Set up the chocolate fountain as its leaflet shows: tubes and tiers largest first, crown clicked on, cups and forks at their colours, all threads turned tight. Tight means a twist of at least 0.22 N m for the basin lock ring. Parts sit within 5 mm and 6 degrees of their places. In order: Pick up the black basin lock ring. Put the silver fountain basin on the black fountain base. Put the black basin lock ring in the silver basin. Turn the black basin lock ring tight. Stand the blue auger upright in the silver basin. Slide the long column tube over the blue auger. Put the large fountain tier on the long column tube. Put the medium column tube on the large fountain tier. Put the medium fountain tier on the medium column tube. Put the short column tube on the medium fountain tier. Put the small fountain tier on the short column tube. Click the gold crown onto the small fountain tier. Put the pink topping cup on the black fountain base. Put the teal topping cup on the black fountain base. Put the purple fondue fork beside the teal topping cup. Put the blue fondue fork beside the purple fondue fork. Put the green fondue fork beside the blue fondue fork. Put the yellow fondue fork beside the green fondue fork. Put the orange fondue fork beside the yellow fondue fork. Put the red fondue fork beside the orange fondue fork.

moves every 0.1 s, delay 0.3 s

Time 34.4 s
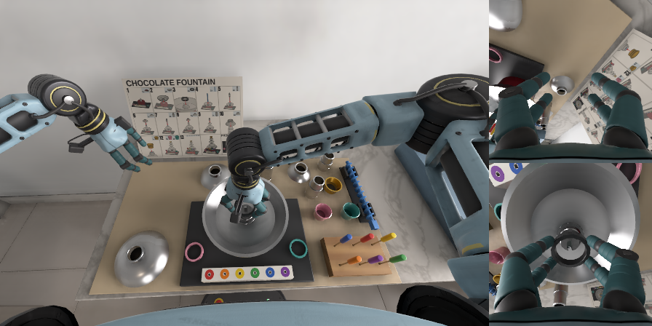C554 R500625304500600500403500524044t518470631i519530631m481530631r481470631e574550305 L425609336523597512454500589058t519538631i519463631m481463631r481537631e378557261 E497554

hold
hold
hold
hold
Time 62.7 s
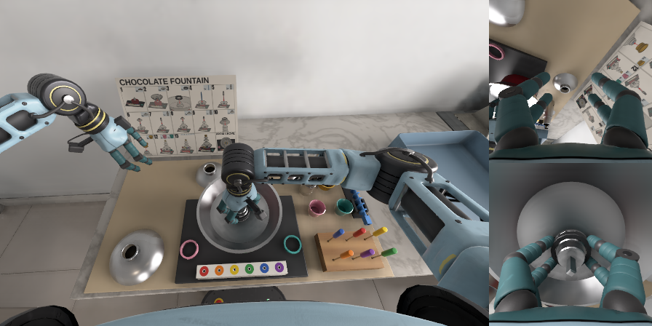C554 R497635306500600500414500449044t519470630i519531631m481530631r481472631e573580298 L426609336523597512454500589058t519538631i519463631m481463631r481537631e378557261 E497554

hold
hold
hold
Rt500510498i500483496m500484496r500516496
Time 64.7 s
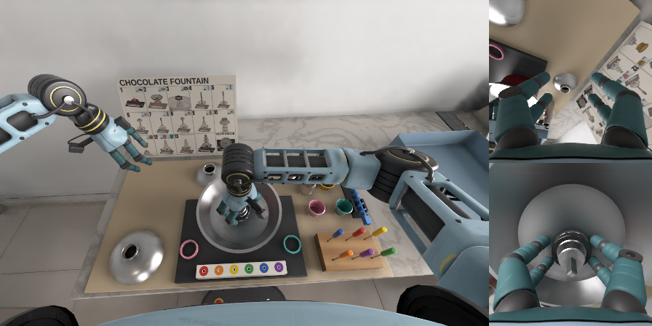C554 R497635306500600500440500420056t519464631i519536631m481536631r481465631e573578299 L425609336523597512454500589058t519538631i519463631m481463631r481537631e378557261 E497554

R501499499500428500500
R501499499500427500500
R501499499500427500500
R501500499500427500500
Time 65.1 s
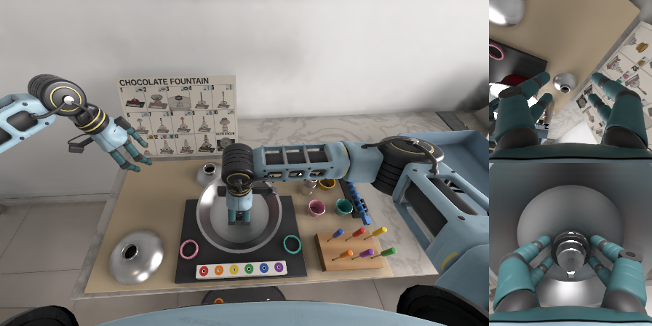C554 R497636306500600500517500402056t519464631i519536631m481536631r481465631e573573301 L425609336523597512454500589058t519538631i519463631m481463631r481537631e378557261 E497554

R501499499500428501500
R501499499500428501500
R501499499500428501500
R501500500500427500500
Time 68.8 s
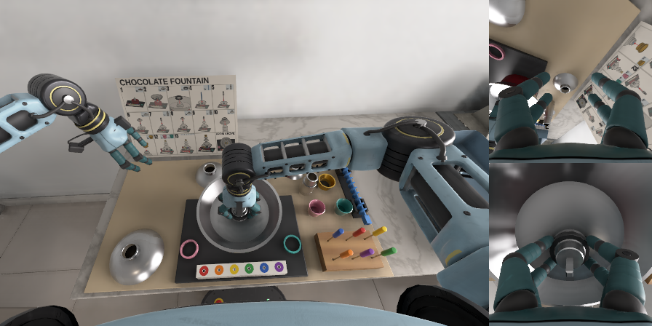C554 R497636306500600500600500496044t519469630i519529631m481528630r481470631e572566304 L426609336523597512454500589058t519538631i519463631m481463631r481537631e378557262 E497554

R502499501500522500500
R502499501500522500500
R502499501501521500500
R502499501501521500500
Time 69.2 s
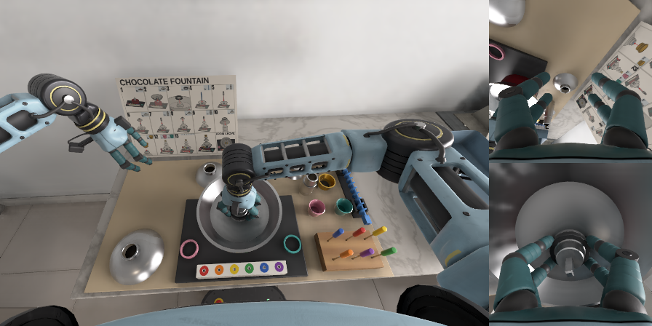C554 R497636306500600500596500473044t519469630i519529631m481528630r481470631e572567303 L426609336523597512454500589058t519538631i519463631m481463631r481537631e378557262 E497554

R502499501500521500500
R502499501500521500500
R502499501500521500500
R502499501501522500500
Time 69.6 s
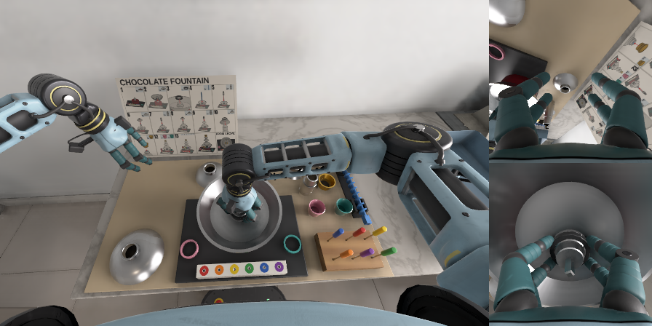C554 R497636306500600500587500450044t519469630i519529631m481528630r481470631e572569303 L426609336523597512454500589058t519538631i519463631m481463631r481537631e378557262 E497554

R502499501501522500500
R502499501500522500500
R503499501500521500500
R503499501500521500500
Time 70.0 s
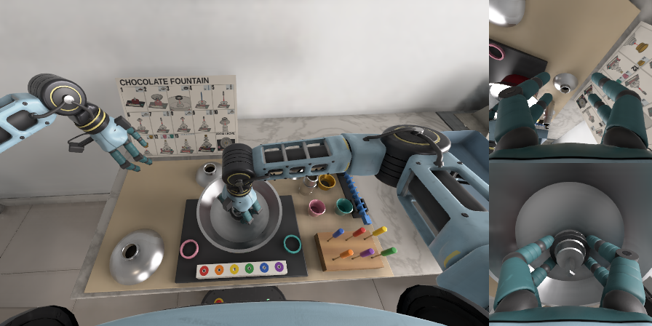C554 R496636306500600500572500430044t519469630i519529631m481528630r481470631e573570303 L426609336523597512454500589058t519538631i519463631m481463631r481537631e378557262 E497554

R503499501500521499500
R503499501500522499500
R503499501501522499500
R503499501501522500500
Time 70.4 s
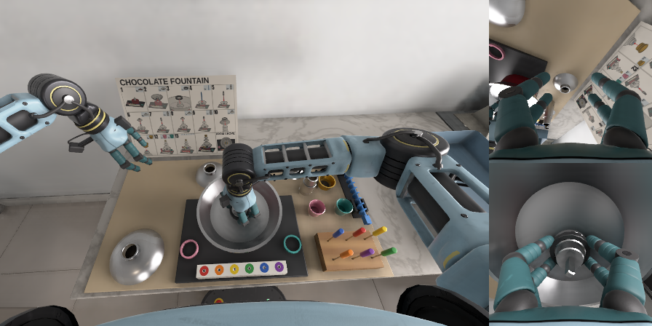C554 R497636306499600500553500415044t519469630i519529631m481529630r481470631e573571302 L426609336523597512454500589058t519538631i519463631m481463631r481537631e378557262 E497554

R503499500501521500500
R503499500500521500500
R503499501500521500500
R503499501500517500500
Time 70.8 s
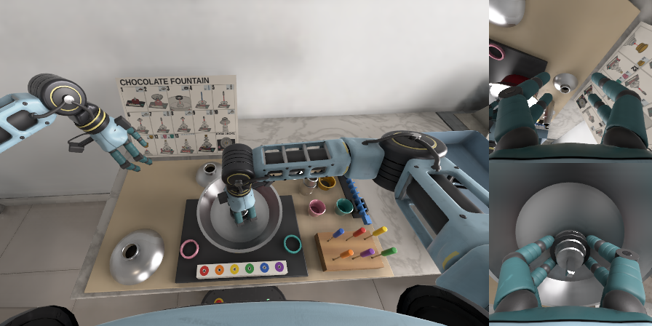C554 R497636306500600500531500405043t519469630i519529631m481529630r481471630e573573302 L426609336523597512454500589058t519538631i519463631m481463631r481537631e378557262 E497554

R501500499500496500500
hold
Rt499511498i501480494m501480494r501521494
hold
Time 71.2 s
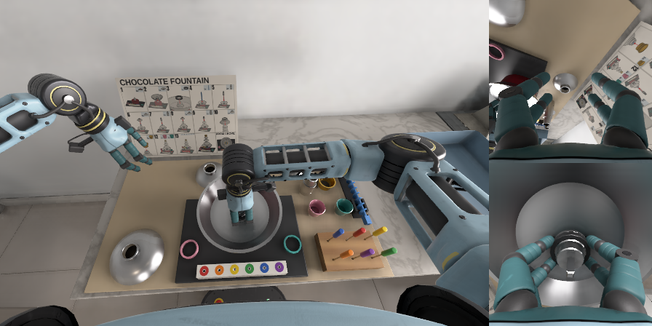C554 R496636306499600500517500401043t519470630i519529631m481529630r481471630e573573301 L426609336523597512454500589058t519538631i519463631m481463631r481537631e378557261 E497554

hold
R502499499500505500500
R502499499500511500500
R502499499500510500500
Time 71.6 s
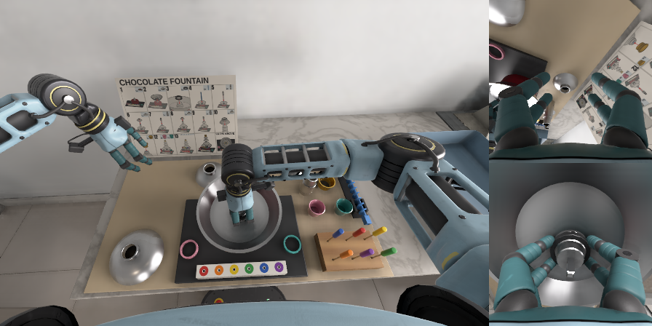C554 R496636306500600500522500403043t519470630i519530631m481529630r481471631e573573301 L426609336523597512454500589058t519538631i519463631m481463631r481537631e378557261 E497554

hold
hold
R502499499500502500500
hold
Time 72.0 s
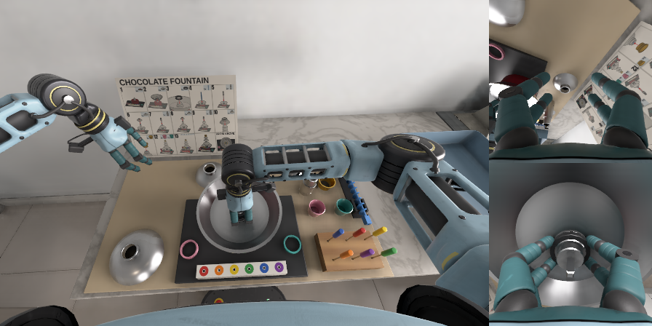C554 R496636306499600500514500401043t518469630i519529630m481529630r481471630e573574301 L426609336523597512454500589058t519538631i519463631m481463631r481537631e378556261 E497554

hold
Rt500506499i500490498m500490498r500511498
Rt500501500i500501500m500501500r500501500
R501498499t500498500i500502500m500502500r500498500
R501497499t500496500i500504500m500504500r500496500
R501489499t500490500i500510500m500510500r500490500
R501479499t500490500i500511500m500511500r500489500
R502469499t500495500i500508500m500508500
R503462499500499500500i500503500m500503500r500496500
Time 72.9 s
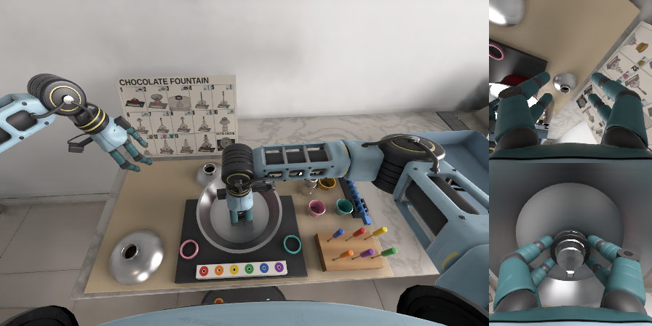C554 R496635306500600500512500401050t518466630i519532630m481532631r481467631e573573301 L426609336523597512454500589058t519538631i519463631m481463631r481537631e378556261 E497554

R507459500500494500500r500499500
R514460502500489500500
R529470506500484500500
R545482510500481500500
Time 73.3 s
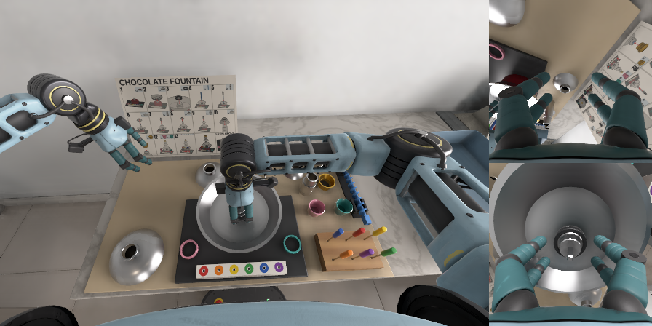C554 R497625306499600500513500401066t518459630i519541631m481541631r481458631e574569302 L425609336523597512454500589058t519538631i519463631m481463631r481537631e378556261 E497554

R558495513500480499500
R565503514500481499500
R567508514500481499500
R567511514500481499500
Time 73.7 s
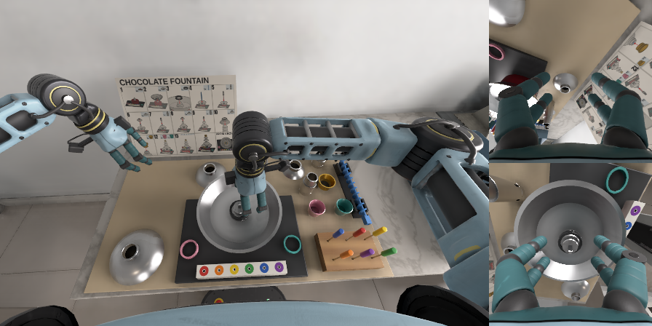C554 R507616308499600500530501405066t518459630i519541631m481541631r481458631e586564299 L426609336523597512454500589058t519538631i519463631m481463631r481537631e378556261 E497554

R567512514500480499500
R567512514500480499500
R567512514500480499500
R567511514500480499500
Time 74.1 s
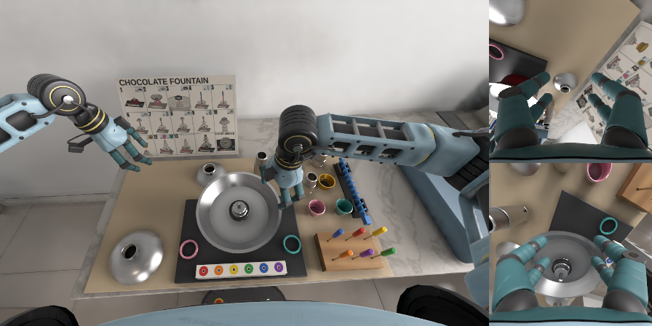C554 R528618313499600500551501414066t518459630i519541631m481541631r481458631e603562288 L425609336523597512454500589058t519538631i519463631m481463631r481537631e378556261 E497554

R567511514500481499500
R567511514500482499500
R567513514501483500500
R566514514501484500500
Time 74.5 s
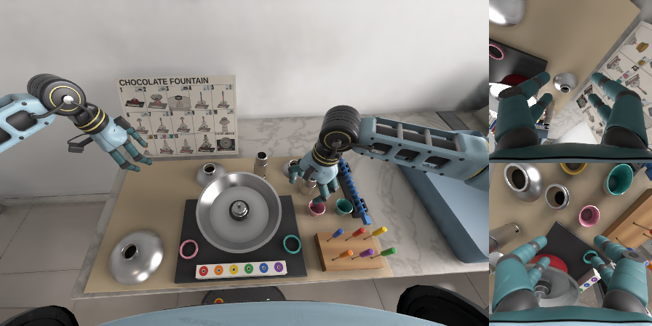C554 R550622318499600500569500428066t518459630i519541631m481541631r481458631e615560275 L425609336523597512454500589058t519538631i519463631m481463631r481537631e378557261 E497554

R566516514501483499500
R564518513501482499500
R557519512501481499500
R548520510501482499500
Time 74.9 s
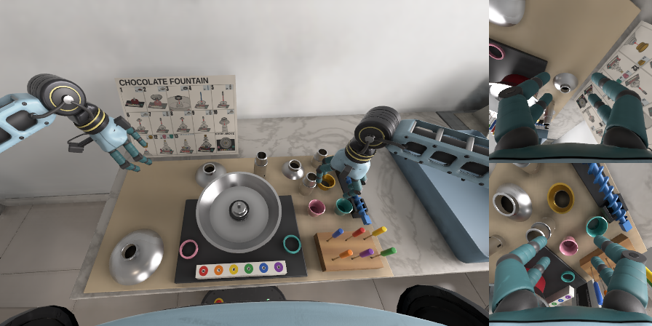C554 R572627323499600500582501442066t518459630i519541631m481541631r481458631e621558264 L425609336523597512454500589058t519538631i519463631m481463631r481537631e377557261 E497554

R535517507500484499500
R524514505501487499500
R513509502
hold
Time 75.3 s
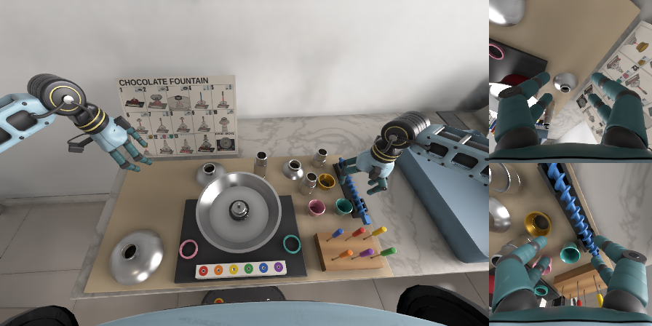C554 R590633327499600500592501461066t518459630i519541631m481541631r481458631e622558260 L425609336523597512454500589058t519538631i519463631m481463631r481537631e377557261 E497554

hold
R500499499500500500500
hold
hold
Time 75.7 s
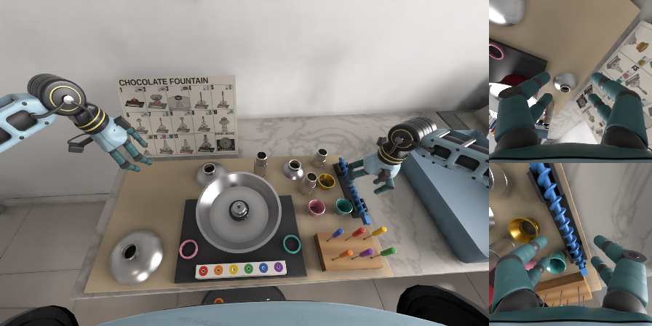C554 R595637328500600500595500469066t518459630i519541631m481541631r481458631e622559260 L425609336523597512454500589058t519538631i519463631m481463631r481537631e377557261 E497554

hold
hold
hold
R499499499
hold
hold
R499500500
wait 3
R499508502500498500500t500506500i500494500m500494500r500511500
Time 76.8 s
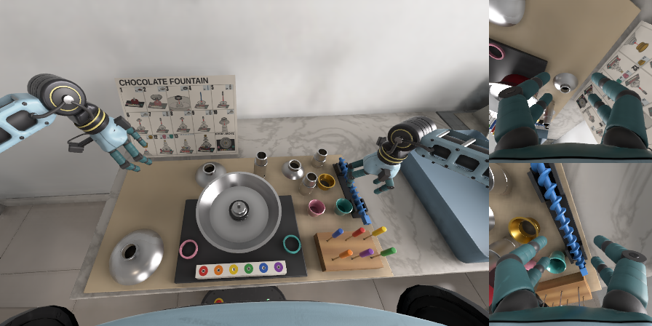C554 R595637329500600500595500469066t518459630i519541631m481541631r481458631e622559260 L425609336523597512454500589058t519538631i519463631m481463631r481537631e377557261 E497554

R499516504500497500500e495504512
R499523505500496500500t500506500r500505500
R499525505t500505500i500495500m500495500r500504500
R499526502t500500501i500499500m500499500r500501500
R500525500t500504500i500492500m500492500r500509499
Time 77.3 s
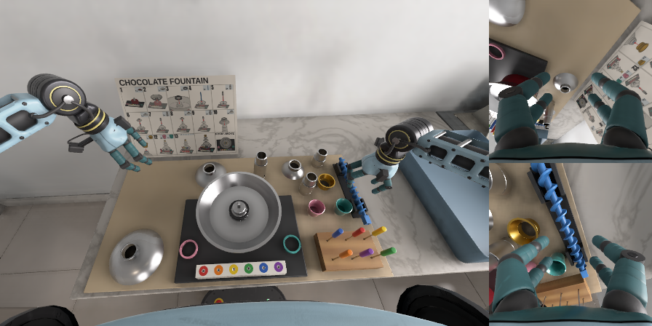C554 R595640330500600500596500471056t518464630i519537631m481537631r481466631e621560263 L425609336523597512454500589058t519538631i519463631m481463631r481537631e377557261 E497554

R500517499t500502500i500497500m500497500r500501500
R500509499t500506499i500491499m500491499r500508499
Rt500501500i500500501m500500501r500498500
Rm500501500
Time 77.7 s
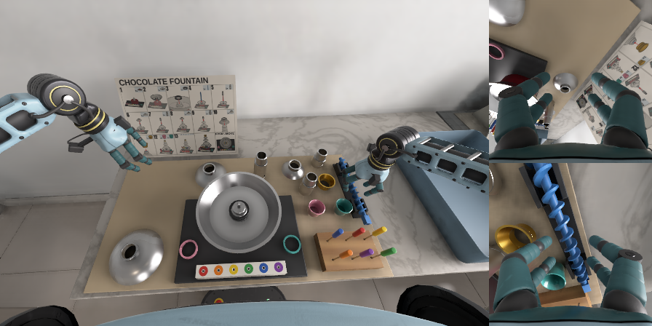C554 R594648331500600499596500473048t518467631i519532631m481532631r481471631e620562266 L425609336523597512454500589058t519538631i519463631m481463631r481537631e377556261 E497554

Ri500503501r500496501
hold
Rt500504500i500494499m500495500r500504500
Rm500495500r500505500
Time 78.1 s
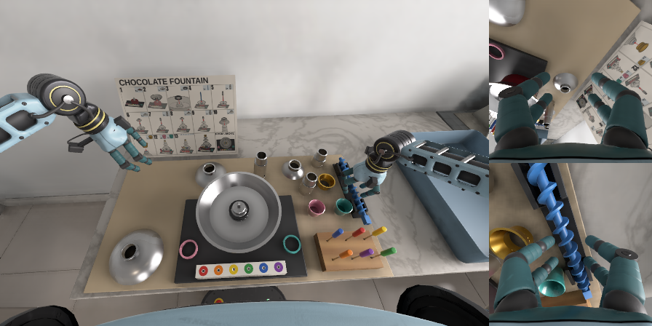C554 R594650331500600500596500473044t518470631i519530631m481530631r481471631e620562266 L425609336523597512454500589058t519538631i519463631m481463631r481537631e377557261 E497554

Rt500504500i500495500r500505500
Rt500504500i500495500m500495500r500505500
Rt500504500i500496500r500505500
Rt500504500i500495500m500495500r500505500
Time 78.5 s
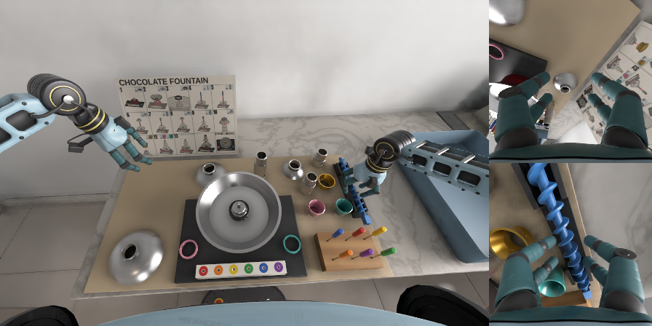C554 R594650331500600500596500473036t518473631i519526631m481527631r481473631e620562266 L425609336523597512454500589058t519538631i519463631m481463631r481537631e377557261 E497554

Rt500504500i500495500m500496500r500505500
Rt500504500i500495500m500496500r500505500
Rt500504500i500495500m500496500r500505500
Rt500499500i500495500m500501500r500505500
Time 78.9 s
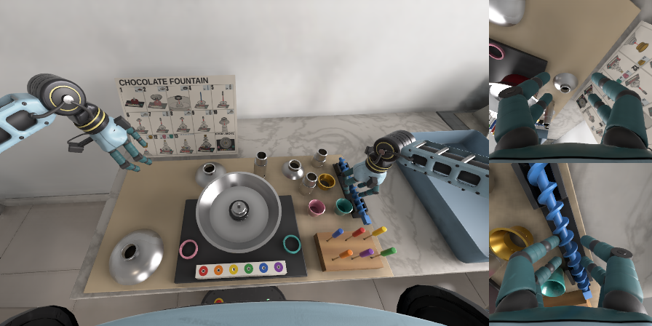C554 R594650331500600500596500473026t518478631i519521631m481522631r481479631e620562266 L425609336523597512454500589058t519538631i519463631m481463631r481537631e377557261 E497554

Ri500495500m500501500r500505500
Ri500495500r500505500
Ri500495500r500505500
Ri500495500r500505500
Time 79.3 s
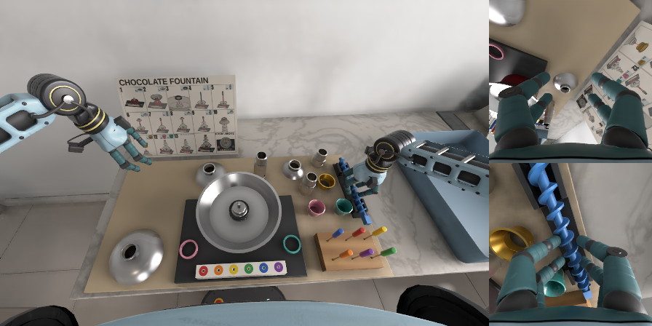C554 R594650331500600500596500473020t518478631i519515631m481521631r481485631e620562266 L425609336523597512454500589058t519538631i519463631m481463631r481537631e377557261 E497554

Ri500495500r500505500
Ri500495500r500505500
Ri500495500r500505500
Rt500501500i500498499m500497499r500502499
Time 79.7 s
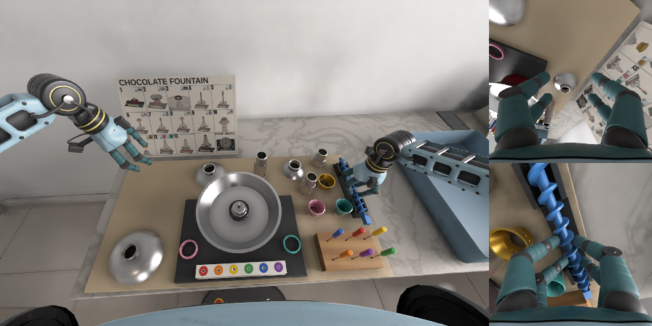C554 R594650331500600500596500473015t518478631i519509631m481521631r481490631e620562266 L425609336523597512454500589058t519538631i519463631m481463631r481537631e377557261 E497554

Rt500505499i500494497m500492498r500507497
Rt500508498i500489494m500487496r500511494
R500495499t500508498i500489494m500487496r500513494
R499486499r500512494
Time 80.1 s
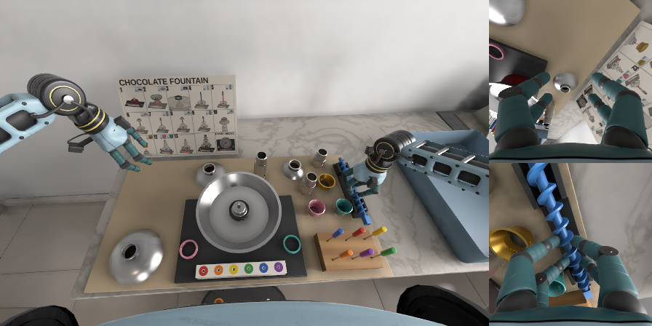C554 R594650331500600500596500473012t518478631i519507631m481520631r481492631e620562266 L425609336523597512454500589058t519538631i519463631m481463631r481537631e378557261 E497554

R499476499m500489496
R498470498
R493465498i500491496
R484460498
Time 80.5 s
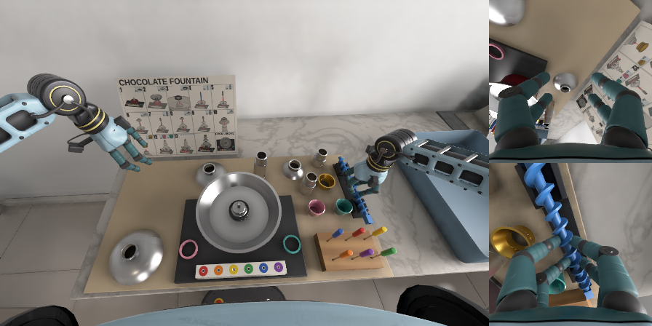C554 R594646331500600500596500473009t518480631i519505630m481519630r481493631e620561265 L425609336523597511454500589058t519538631i519463631m481463631r481537631e377556261 E497554

R472458500
R458458502
R447460504
R441463505e486497529
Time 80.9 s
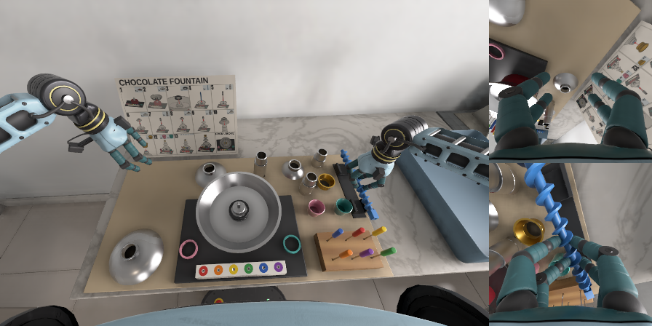C554 R590634331500600500596500473009t518480631i519505630m481519630r481493631e621558263 L425609336523597512454500589058t519538631i519463631m481463631r481537631e377557261 E497554

R438464505e481496535
R438465502
R442467499501505500500
R448470495505514499500
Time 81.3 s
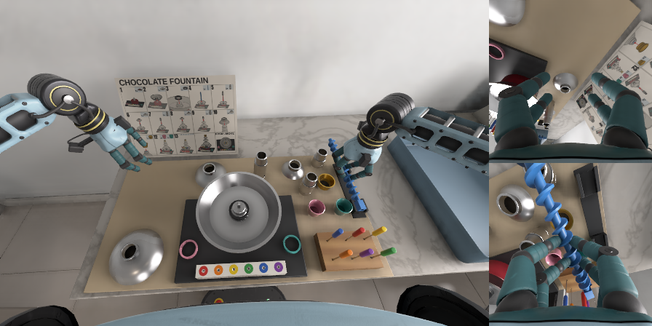C554 R572622332500600500596500473009t518480631i519505630m481519630r481493631e617557271 L425609336523597511454500589058t519538631i519463631m481463631r481537631e378556261 E497554

R457475492509526498500
R465480491513537497500
R471483490514545495500
R474485490515548493500
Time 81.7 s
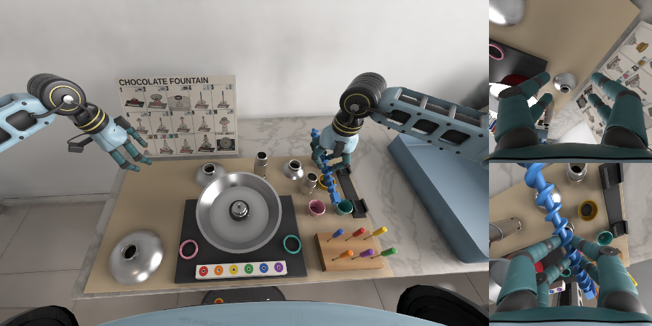C554 R554611332502600505592500460009t518480631i519505630m481519630r481493630e612556280 L425609336523597511454500589058t519538631i519463631m481463631r481537631e378556261 E497554

R475486490514549490500
R475486489512550488500e459486536
R476486489510550486500e452471537 Le501501502
R477486488508550485500e446459534
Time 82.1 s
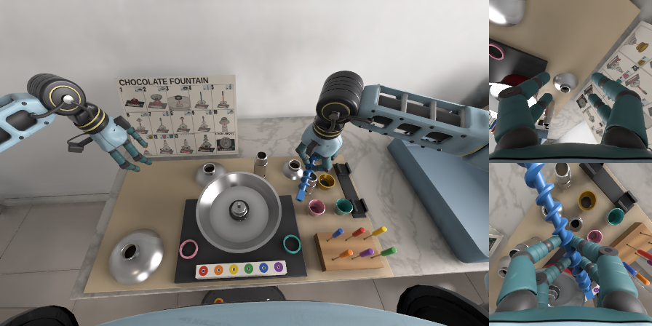C554 R545606329516597517560504420009t518480631i519505630m481519630r481493630e605556287 L425609336523597512454500589058t519538631i519463631m481463631r481537631e378556261 E497554

R479487487506550483500e442452528
R480487488504550483500e439452521
R485488490503542485500e448462513
R491492494502527491500e467477506
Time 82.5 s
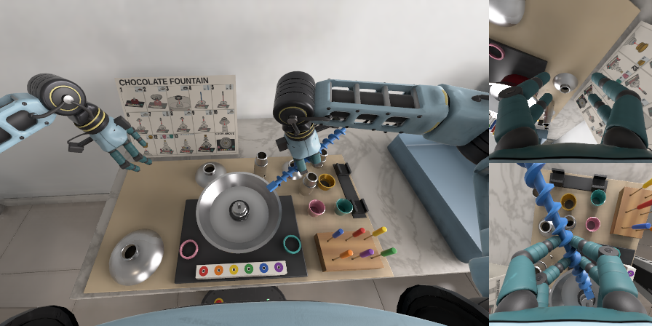C554 R538602325540591510508507401009t518480631i519505630m481519630r481493630e589545299 L425609336523597512454500589058t519538631i519463631m481463631r481537631e378557261 E497554

hold
Rt500507498i500492496m500488496r500510495
hold
hold
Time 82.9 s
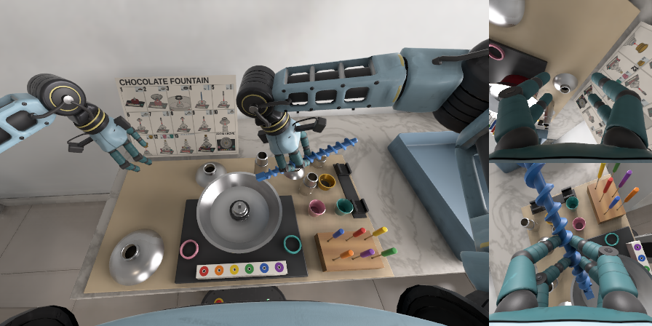C554 R534599323552585495472511405009t518480631i519505630m481519630r481493630e576535302 L426609336523597512454500589058t519538631i519463631m481463631r481537631e378557261 E497554

hold
hold
hold
R502500499
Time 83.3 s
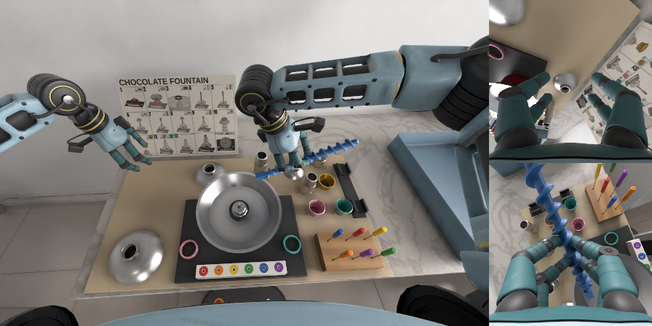C554 R534599323552585494472511405009t518480631i519505630m481519630r481493630e576534302 L425609336523597512454500589058t519538631i519463631m481463631r481537631e378557261 E497554

hold
hold
hold
R495496495499516495500e479489502
R489493492497532489500e462479501
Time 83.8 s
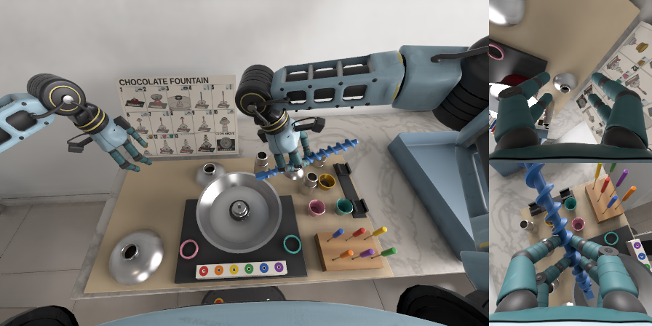C554 R534599323552585494472511405009t518480631i519505630m481519630r481493630e576535302 L425609336523597512454500589058t519538631i519463631m481463631r481537631e378557261 E497554

R483489490496544486500e451483503
R480487489494549485500e457495503
R479486488492550486500
R481487488490550487500
